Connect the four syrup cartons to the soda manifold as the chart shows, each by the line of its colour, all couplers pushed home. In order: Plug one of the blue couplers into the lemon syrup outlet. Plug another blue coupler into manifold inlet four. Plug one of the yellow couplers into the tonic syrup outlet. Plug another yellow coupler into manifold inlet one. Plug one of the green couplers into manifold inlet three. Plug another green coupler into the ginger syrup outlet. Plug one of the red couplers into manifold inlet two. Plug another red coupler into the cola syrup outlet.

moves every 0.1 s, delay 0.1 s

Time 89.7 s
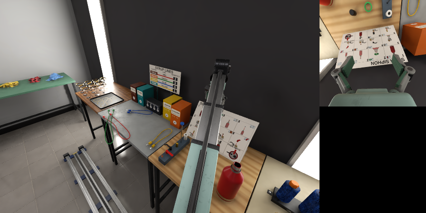C530 R586602440503600503438500579096e575556417 E454530

hold
R500498500
R500492500e500492500
R500483500e500483500
R500474500e500474500
R500468500e500468500
R500468500e500468500
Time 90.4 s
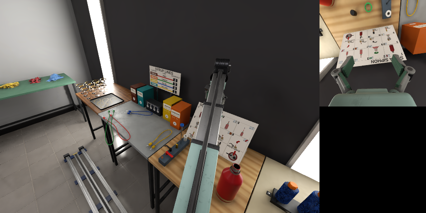C530 R586601440503600503439500579096e575555417 E454530

R500468500e500468500
R500471500e500471500
R500473500e500473500
R500474500e500474500
R500478500e500477500
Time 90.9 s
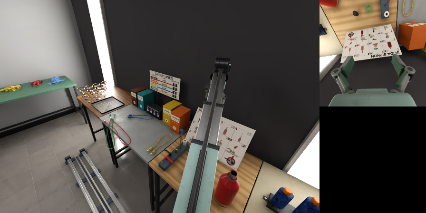C530 R586600440503600503439500579096e575554417 E454530

R500484500e499483500
hold
hold
R500500500
hold
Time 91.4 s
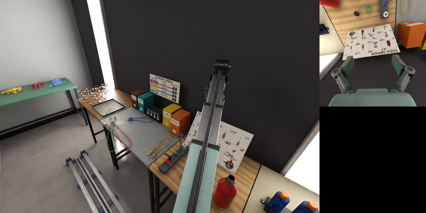C530 R586603440503600503439500579096e575557417 E454530

hold
B501500500
B505500500
B512500500
B519500500
B525500500
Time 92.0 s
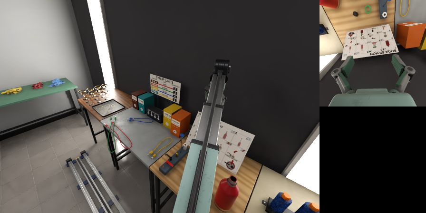C530 R586603440503600503438500579096e575556417 E454530

B531500500
B536500500
B541500501
B547500501
B552500500
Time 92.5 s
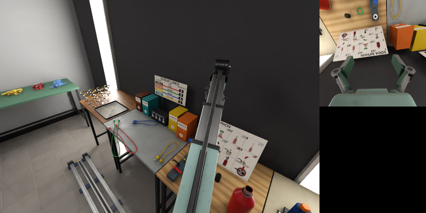C530 R586603440503600503438500579096e576556416 E454530

B556500500
B560500500
B563499501
B566499501
B569500500
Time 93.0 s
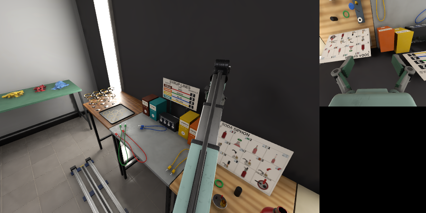C530 R586603440503600503439500579096e577556415 E454530

B572500500
B573500500
B574500501
B575500501
B575499501
